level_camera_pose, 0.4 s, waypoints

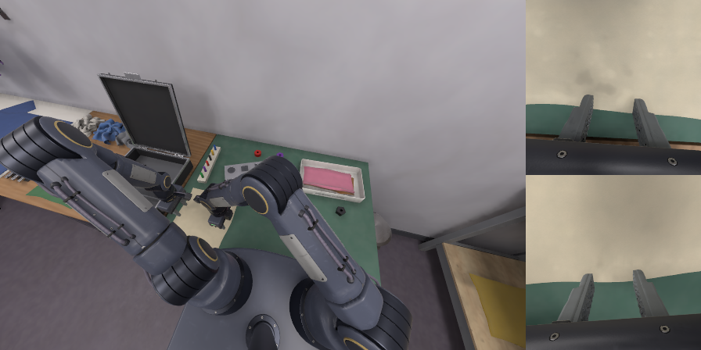R -163 738 281, 0 100 0, 28 0 96, 43. L -369 739 340, 0 100 0, -28 0 -96, 43. Base. Head 14 54. Camera 1576, 0 81 58, 100 0 0
R459684320500600500528500596043 L408685335500600500472500404043 B500500500 E500500

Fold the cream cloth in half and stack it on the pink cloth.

R459691320500600500528500596043 L407691335 E500499
